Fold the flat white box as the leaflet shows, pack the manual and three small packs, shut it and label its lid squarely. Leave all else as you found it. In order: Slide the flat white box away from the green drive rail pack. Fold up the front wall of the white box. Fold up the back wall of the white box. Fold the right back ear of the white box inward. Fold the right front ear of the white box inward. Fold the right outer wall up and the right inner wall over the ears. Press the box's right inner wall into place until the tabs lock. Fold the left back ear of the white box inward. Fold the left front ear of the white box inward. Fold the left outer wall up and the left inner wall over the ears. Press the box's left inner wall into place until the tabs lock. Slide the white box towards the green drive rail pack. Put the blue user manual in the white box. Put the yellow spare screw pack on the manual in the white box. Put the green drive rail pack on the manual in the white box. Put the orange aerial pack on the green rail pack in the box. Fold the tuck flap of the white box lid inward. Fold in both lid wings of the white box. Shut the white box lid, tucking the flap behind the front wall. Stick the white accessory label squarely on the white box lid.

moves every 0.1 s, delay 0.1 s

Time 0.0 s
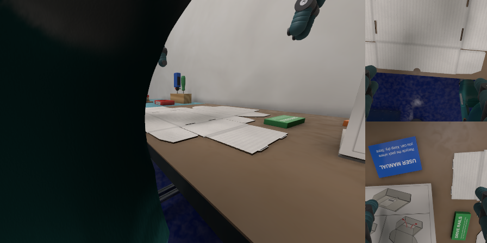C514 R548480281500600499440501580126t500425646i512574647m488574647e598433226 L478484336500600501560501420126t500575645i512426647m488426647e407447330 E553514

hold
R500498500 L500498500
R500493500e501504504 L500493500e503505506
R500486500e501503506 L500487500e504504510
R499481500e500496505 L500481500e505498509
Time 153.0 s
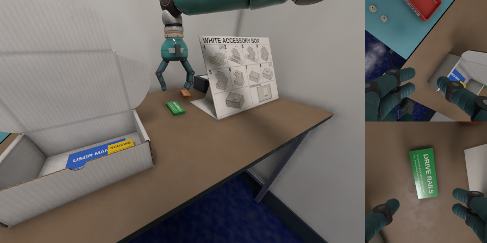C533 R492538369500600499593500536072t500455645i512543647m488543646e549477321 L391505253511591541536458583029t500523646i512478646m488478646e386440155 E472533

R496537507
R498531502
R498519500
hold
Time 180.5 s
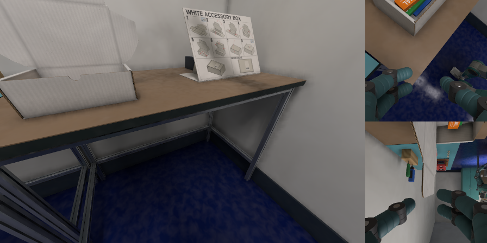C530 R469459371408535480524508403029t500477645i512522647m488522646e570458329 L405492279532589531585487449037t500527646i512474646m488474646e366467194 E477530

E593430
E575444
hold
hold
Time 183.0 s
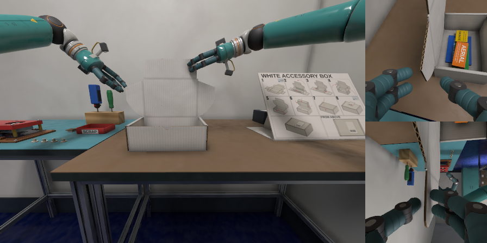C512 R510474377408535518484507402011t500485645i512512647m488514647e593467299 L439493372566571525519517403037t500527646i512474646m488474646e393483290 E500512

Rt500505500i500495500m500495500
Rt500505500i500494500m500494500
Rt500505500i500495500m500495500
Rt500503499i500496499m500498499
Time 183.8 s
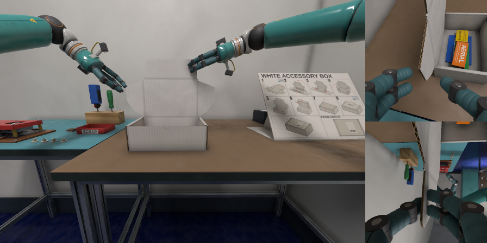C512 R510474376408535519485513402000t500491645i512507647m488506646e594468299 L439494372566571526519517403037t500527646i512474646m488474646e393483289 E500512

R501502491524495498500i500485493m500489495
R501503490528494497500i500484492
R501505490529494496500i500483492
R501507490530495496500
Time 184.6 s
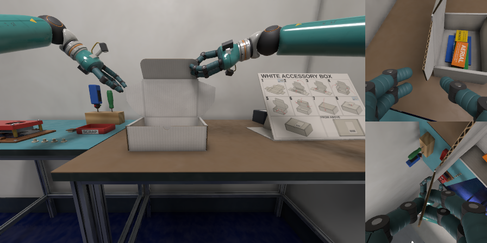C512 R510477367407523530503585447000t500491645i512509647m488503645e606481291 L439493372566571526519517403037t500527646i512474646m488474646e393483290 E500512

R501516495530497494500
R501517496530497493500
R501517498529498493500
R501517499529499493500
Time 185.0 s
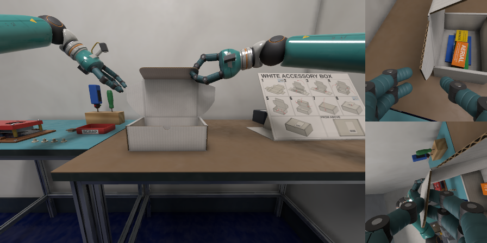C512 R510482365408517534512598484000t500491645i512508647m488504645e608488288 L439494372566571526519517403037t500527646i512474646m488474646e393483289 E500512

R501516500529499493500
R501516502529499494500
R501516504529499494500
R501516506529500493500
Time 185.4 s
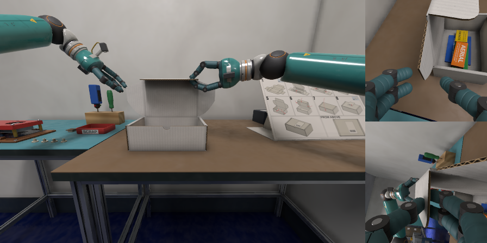C512 R510487365408509539521594527000t500492645i512508647m488505646e607499285 L439493372566571526519517403037t500527646i512474646m488474646e393483289 E500512

R501515507528500492500
R501514508528500492500
R501513508526501492500
R501511507520501493500
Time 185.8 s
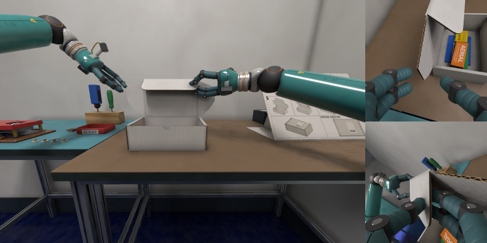C512 R510492368409501541531567567000t500492645i512507647m488506646e600512282 L439493372566571526519517403037t500527646i512474646m488474646e393483289 E500512

R501508505513500495500
R501507504506500498500
hold
R501503501495500501500
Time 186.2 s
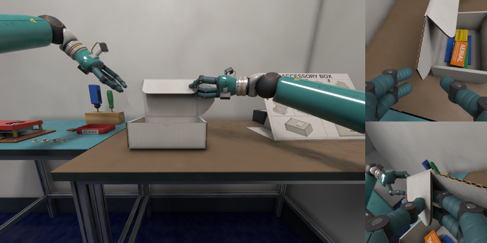C512 R510493369409499542534557575000t500492645i512507647m488506646e598515282 L439493372566571526519517403037t500527646i512474646m488474646e393483290 E500512

R501501499488500503500
R501499497480500505500e513485502
R501496495474500508500i500483490
R501493494470500509500
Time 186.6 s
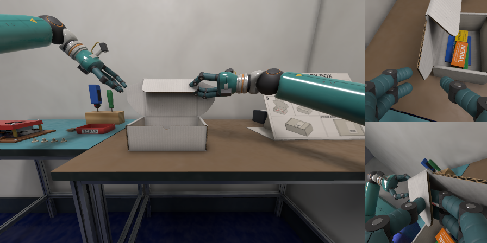C512 R510492368409502542530574560000t500492645i512507647m488507646e601511282 L439493372566571526519517403037t500527646i512474646m488474646e393483289 E500512

R501491494469500509500m500489495
R501489496469500508500
R501489497469501507500
R500488499470501506500
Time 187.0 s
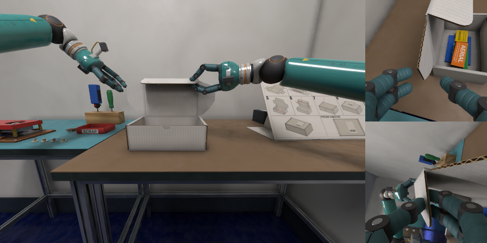C512 R510488366408509539519596520000t500492645i512506647m488507646e607501284 L439493372566571526519517403037t500527646i512474646m488474646e393483289 E500512

R500488500472501506500
R500490500478501505500
R500493500485501503500t500513494i500488494m500492497
R500497500492501501500t500504498i500496498m500497499
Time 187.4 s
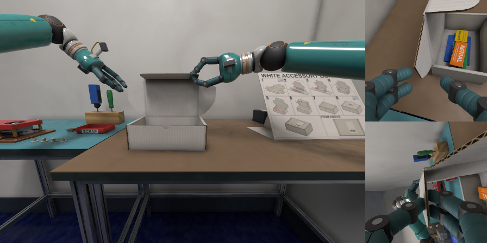C512 R511483365408516535511598483000t500492645i512507647m488507646e609491287 L439493372566571526519517403037t500527646i512474646m488474646e393483289 E500512

R500499500t500499500i500501500m500501500
Rt500498500i500502500m500502500
Rt500497500i500503500m500503500
Rt500496500i500504500m500504500
Rt500490500i500509500m500509500
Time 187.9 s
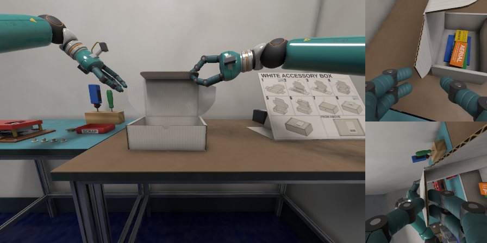C512 R511483365408517535510597479004t500489645i512509647m488509646e609489287 L439493372566571526519517403037t500527646i512474646m488474646e393483289 E500512

hold
Rt500495500
hold
hold
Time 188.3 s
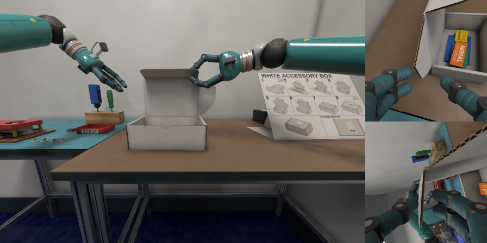C512 R511483365408517535510597479019t500480645i512517647m488517646e609489287 L439493372566571526519517403037t500527646i512474646m488474646e393483289 E500512

hold
hold
hold
R510498496e508496494
R521496493501500500500t500496500i500505499m500505500
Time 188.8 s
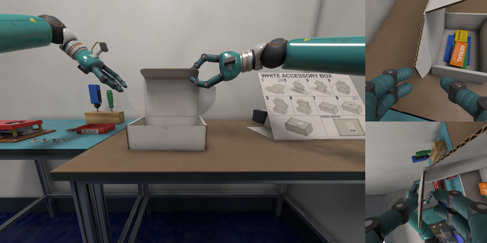C512 R512482364408517535510597479020t500481645i512518647m488518646e610488286 L439493372566571526519517403037t500527646i512474646m488474646e393483289 E500512

R528497493506497497500t500492500i500509499m500509500
R529501495511493492500i500508500
R529503500519488487500
R529505503526483482500
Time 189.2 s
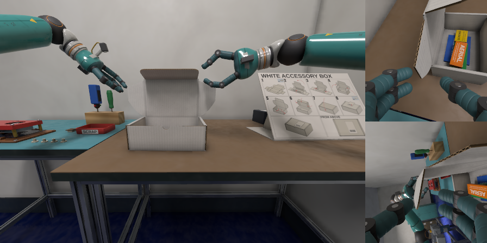C512 R525482362407522529523597498035t500473645i512526646m488526646e614489282 L439494372566571526519517403037t500527646i512474646m488474646e393483289 E500512

R529507504530481480500
R528506504531481480500
R527507504530481480500
R524506505530481480500
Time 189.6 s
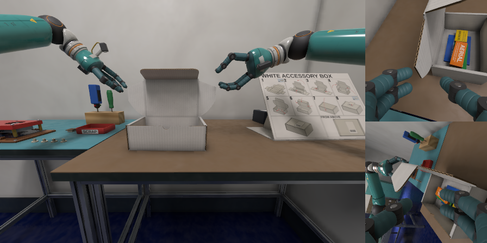C512 R537486364410540517543576549037t500473645i512526647m488526647e611485286 L439494372566571526519517403037t500527646i512474646m488474646e393483289 E500512

R515507508531481479500
R504508511531482479500
R496509513530482480500
R492509514530482480500 L501501500
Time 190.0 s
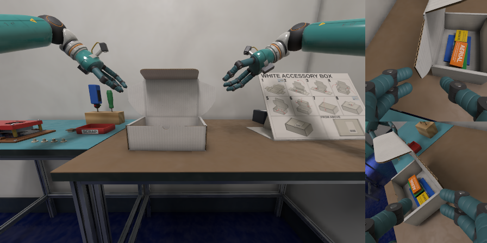C512 R541489368421559516540531586037t500473645i512526647m488526647e606480291 L439494372566571526519517403037t500527646i512474646m488474646e393483289 E500512

R490509513530482480500 L504505503
R489509512527483482500 L508509506500501500500
R487513511519488488500 L511511507
R485516510510494494500 L512512508500501500500
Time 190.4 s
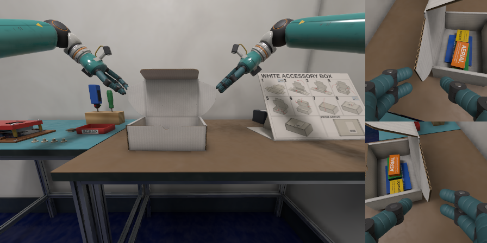C512 R536494374432570524520486597037t500473645i512526647m488526647e601479294 L442497374566571525518517403037t500527646i512474646m488474646e396484291 E500512

R484517507504498497500 L511511508500501500500
R486514505t500504500i500496500m500496500 L509509507500501500500t500496500i500504500m500503500
R491509502i500495500m500495500 L506505503t500495500i500505500m500504500
Rt500504500i500495500 Lt500495500m500504500
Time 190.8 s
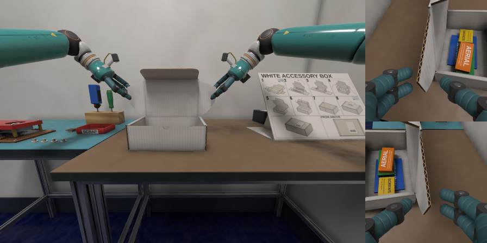C512 R531500376434571525517482597034t500474645i512525647m488525646e598481296 L446501377567571524517517403034t500526646i512475646m488475646e399485293 E500512

Rt500504500i500495500m500495500 Lt500495500i500505500m500504500
Rt500504500i500495500m500495500 Lt500495500i500505500m500504500
Rt500504500i500495500m500495500 Lt500495500m500504500
Rt500504500i500495500m500495500 Lt500495500i500505500m500504500
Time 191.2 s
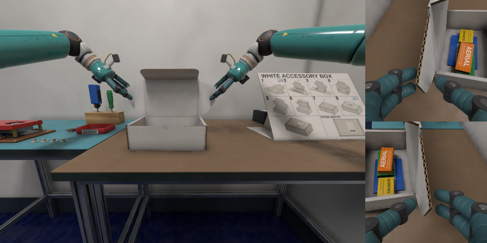C512 R530500376434571525518482597023t500479645i512519647m488519647e597481296 L447501377566571524517517403022t500519645i512481646m488480646e399485293 E500512

Rt500504500i500495500m500495500 Lt500495500i500505500m500504500
Rt500504500i500495500m500495500 Lt500495500i500505500m500504500
Rt500504500i500495500m500495500 Lt500495500i500505500m500504500
Rt500504500i500495500m500495500 Lt500495500i500505500m500504500
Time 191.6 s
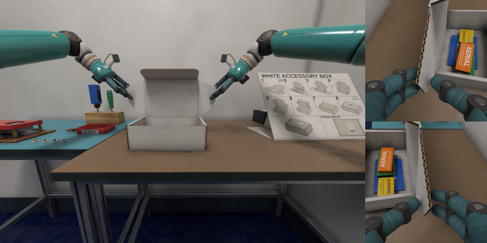C512 R530500376434571525518483597013t500484645i512513647m488514647e597481296 L447501377566571524517517403011t500514645i512486646m488484646e399485293 E500512

Rt500504500i500495500m500495500 Lt500495500i500505500m500504500
Rt500504500i500495500m500495500 Lt500495500i500505500m500504500
Rt500504500i500495500m500495500 Lt500495500i500505500m500504500
Rt500501500i500499500m500499500 Lt500500499i500500499m500504500
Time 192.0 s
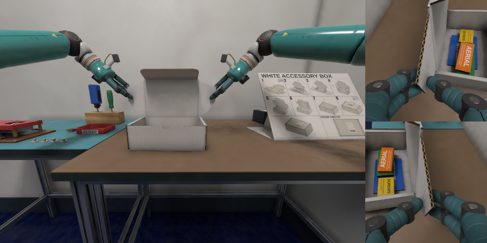C512 R530500376434571525518483597003t500488645i512508647m488508647e597481296 L446501377566571524517517403002t500508646i512490647m488489646e399485293 E500512

Rt500505498i500496498m500497498 Lt500501499i500500499m500504500
Rt500512494i500491495m500492495 Lt500495498i500505498m500502499
Rt500518490i500486493m500487493 Lt500487495i500510497m500506497
Lt500480491i500515494m500511495
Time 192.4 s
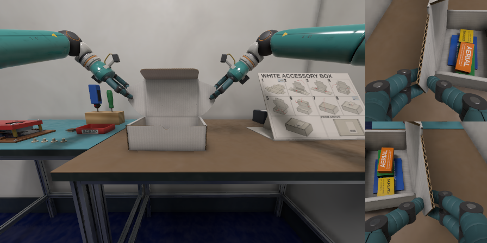C512 R530501376434571525518483597000t500490645i512506646m488506646e597481296 L446501377566571524517517403000t500508645i512491647m488491646e399485293 E500512

Rt500516492m500488495 Lt500480490i500516493m500513494
Lt500482490i500517492
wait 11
R501499500
hold
hold
R500499497498506502500 L500500497498495499500
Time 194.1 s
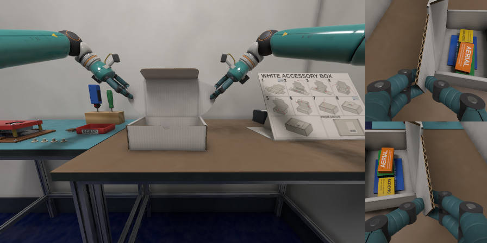C512 R530500376434571525518483597000t500490644i512505646m488506646e597481296 L447501377567571524517517403000t500506645i512491647m488491646e399485293 E500512

R499499493495512503500 L501499493495489498500
R498499489493516504500 L502499488493484496500
R496499487491520505500 L504500486491480495500t500483491i500517492m500514493
R494499486491522505500 L506500485491479495500
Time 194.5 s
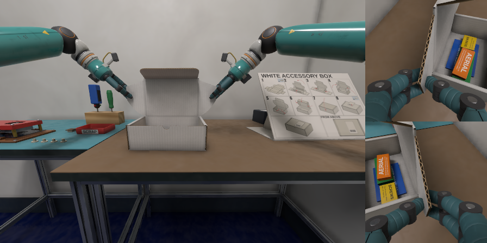C512 R530500373436570532537492593000t500491644i512504646m488506646e602482293 L447501373564570531536508407000t500506645i512492647m488490646e394488289 E500512

R492499486491522506500m500486494 L508499485491479494500
R489499486492522507500 L510500486491478494500e489509488
R487499487492522507500e508494495 L512500487492478494500
R486499489493522507500e503495498 L514500488492478493500
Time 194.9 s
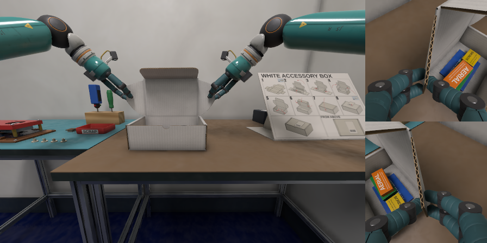C512 R527500367443570543566507575000t500490644i512504645m488506646e608481289 L449500368557571542565493424000t500506645i512493646m488490646e387491283 E500512

R485498490493522508500 L515500490493478492500
R485499491493522508500 L516501491493478492500
R484499493494522508500 L516501492493478493500
R483499495495522508500 L517501494494479493500
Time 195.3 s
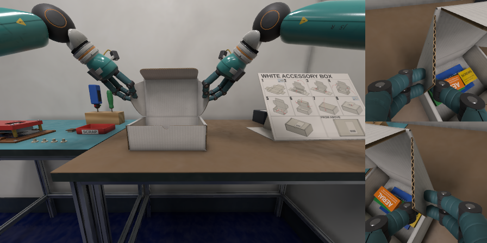C512 R522501363452570553585522548000t500490645i512504645m488506646e608480289 L455501364548570553585479452000t500507646i512493646m488491645e385493280 E500512

R483500496495522509500t500518491i500490495m500488494 L517501495495479492500m500512495
R483500497496522509500 L517502496495479491500
R484501496497521509500 L516504495496480491500
R488508489502514507500 L512512488500486494500
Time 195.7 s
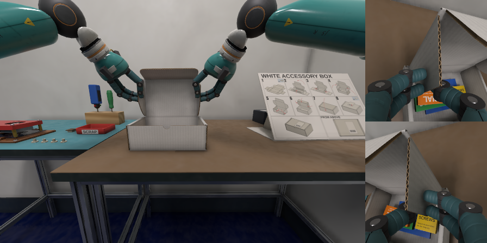C512 R516501362464569563593534516000t500489645i512504645m488506646e602482293 L461500362537568563592466483000t500508646i512493646m488491645e388495282 E500512

R493515483506507505500 L506520481505494496500
R496520481508502503500 L503526480507499498500i500514493
R498523483509499501500 L502528482508501499500
R499524486509497499500 L501528486508503501500
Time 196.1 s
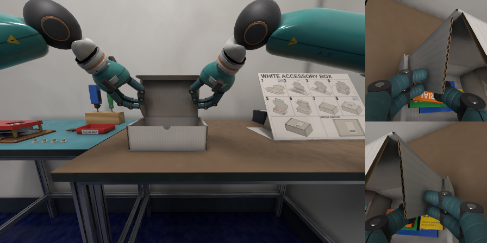C512 R514508355468560573592538509000t500489645i512505645m488507646e602489292 L462507356533560573592463489000t500508646i512494645m488491646e386502277 E500512

R500521490508496498500 L500526490507504502500
R499514495505497498500t500518490i500490497 L500517494
L501509498500502500500t500480489i500513495
hold
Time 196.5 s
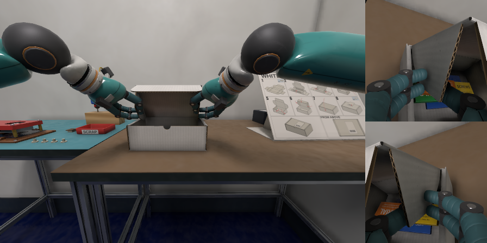C512 R514514352467553578592535516000t500490645i512505645m488506646e605496287 L462514352534553577592466483000t500508646i512494645m488491646e383508269 E500512

hold
R499501501t500514493i500493498m500490496
Rt500505498i500497499m500497499
Rt500499500i500501500m500501500
R499501501499499500500t500498500i500502500m500502500
Rt500497499i500504500m500503499
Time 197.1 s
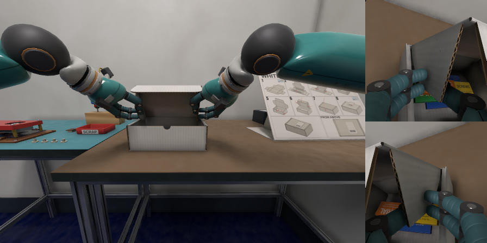C512 R514515351466553578592535516002t500488646i512506645m488507646e605497287 L462514352535553577592465482000t500508646i512494645m488491646e383508268 E500512

Rt500496499i500504500m500504499
Rt500493500i500511501m500510500
Rt500495501i500512502m500511501
Ri500512502m500510501 Li500512496m500512495
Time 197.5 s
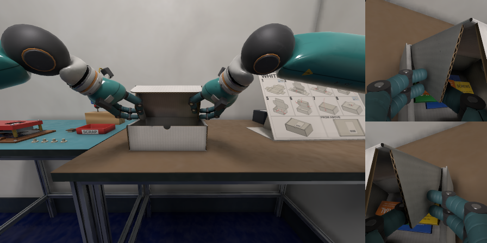C512 R514515351466554577592535516014t500483645i512513645m488514646e605496287 L462514352535553577592465482000t500508646i512494645m488491646e383508268 E500512

Rt500499500i500504501m500506501
Ri500499500
Ri500498500
R500500500t500504499i500498499m500499499
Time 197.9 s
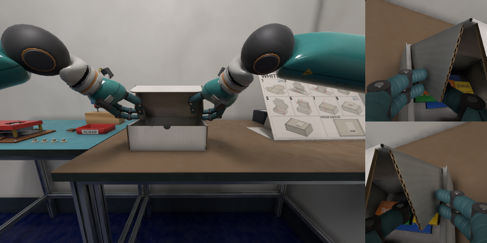C512 R514515352466554577592535517023t500481646i512520647m488522647e605496287 L462514352535553577592465482000t500508646i512494645m488491646e383508268 E500512

R500496495500499500500t500508497i500496498m500494498
R501493487499496500500t500510497i500494498m500492498
R501493477498491500500t500504499i500498499m500495499
R504496469497487500500t500500501e524484486 Lt500479488
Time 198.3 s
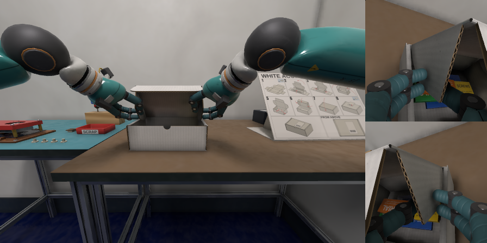C512 R514513349464554576592535519014t500487643i512516645m488520646e606495287 L462514352535553577592465482000t500508646i512494645m488491646e383508268 E500512

R514496471497485500500t500492503i500503502m500500502
R525494478497485499500t500489502i500506502m500504501
R533488488498485497500t500482501i500514501m500512501
R535483497499484495500t500483500i500515500m500515500
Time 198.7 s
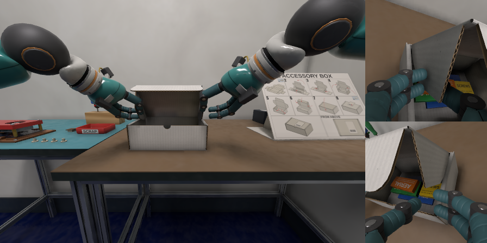C512 R520511337450558565586535536018t500483645i512518647m488518647e620486277 L462514352535553577592465482000t500508646i512494645m488491646e383508268 E500512

R523475504499481492500
R508469508500477489500
R500465509500473486500
R497462509499470483500 Li500511497
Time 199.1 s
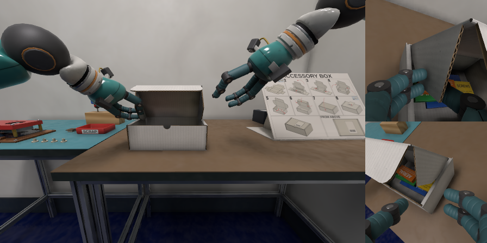C512 R530500337441564549577526559049t500467645i512532647m488532647e627469269 L462514352535553577592465482000t500508646i512494645m488491646e383508268 E500512

R491461509499469483500
R485466510499469484500
R474477514499472486500
R459489518499476488500
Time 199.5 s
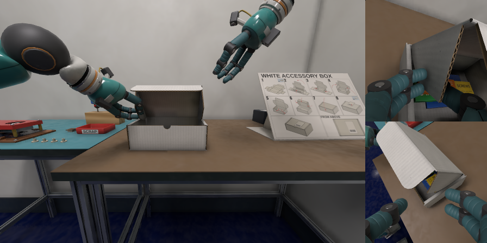C512 R525482342443580517542510590050t500466645i512533647m488533647e608462289 L462514352535553577592465482000t500508646i512494645m488491646e383508268 E500512

R448497520498478490500
R444500522498479490500
R451503520498482492500
R462506515499486494500
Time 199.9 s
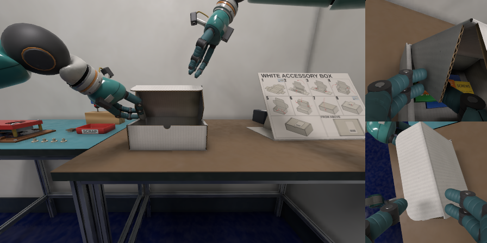C512 R505481349452588499514509599050t500466645i512533647m488533647e583458302 L462514352535553577592465482000t500508646i512494645m488491646e383508268 E500512

R476512510500492496500
R489517505501497498500
R498521502
R501521501500500501500
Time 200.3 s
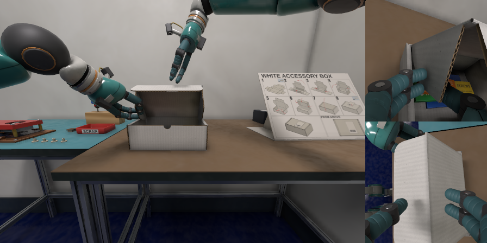C512 R494485353459591491500510600050t500466645i512533647m488533647e565457306 L462514352535553577592465482000t500508646i512494646m488491646e383508268 E500512

R501514501
R500506501
hold
hold
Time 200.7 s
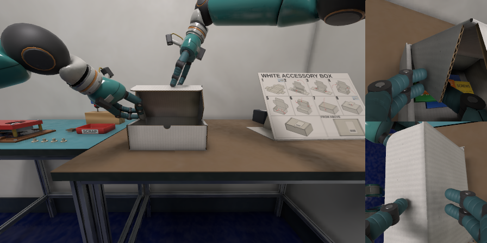C512 R494492353458590491500510600050t500466645i512533647m488533647e566461306 L462514352535553577592465482000t500508646i512494646m488491646e383508268 E500512

L500500500500500500500t500478487i500510496
hold
hold
hold
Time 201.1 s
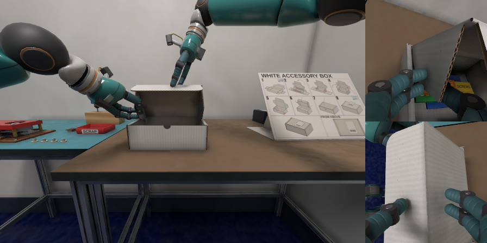C512 R494492353458590491500510600050t500466645i512533647m488533647e566461306 L462514352534553578592466483000t500508646i512494646m488491646e383508268 E500512

hold
L500500500500500500500
hold
hold
hold
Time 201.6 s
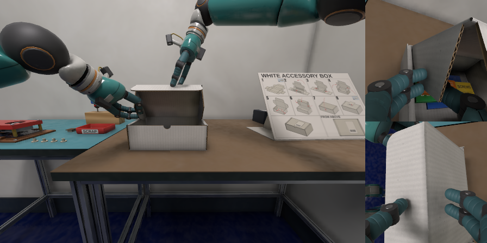C512 R494492353458590491500510600050t500466645i512533647m488533647e566461306 L462514352534553578592466483000t500509647i512493646m488490646e383508268 E500512

Lt500485492i500507498m500508497
Lt500496499i500502500m500502500
Rt500499501 Lt500501500i500499500m500499500
Rt500499500 Lt500502500i500497500m500498500
Lt500503499i500496500m500496500
Lt500506499i500494500m500494500
Lt500510499i500489500m500490500
Rt500501500 Lt500508500i500490501m500490500
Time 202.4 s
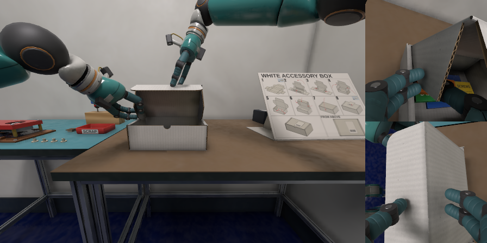C512 R494492353458590491500510600051t500465645i512533647m488533647e566461306 L462514352534553578592466483009t500513646i512489646m488485646e383508268 E500512

Lt500504500i500494501m500491500
Li500499501m500495500
Lm500502500
Lm500506500
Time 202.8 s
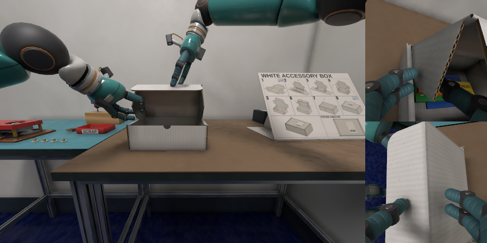C512 R494492353458590491500510600050t500466645i512533647m488533647e566461306 L462514352534553578592466483024t500519646i512481647m488476646e382508268 E500512

L500499499
L501497495498502500500
Rt500500501 L501496488497505500500
L499496477497509501500
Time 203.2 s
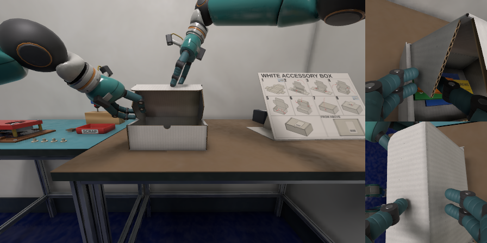C512 R494492353458590491500510600050t500466645i512533647m488533647e566461306 L462513350536554576592465481021t500519646i512482647m488481646e382508268 E500512

L495498471497513501500
L488497471497515500500
R500502499502500499500 L479494477497514499500
R501508497506500499500t500499500 L467491487497511499500
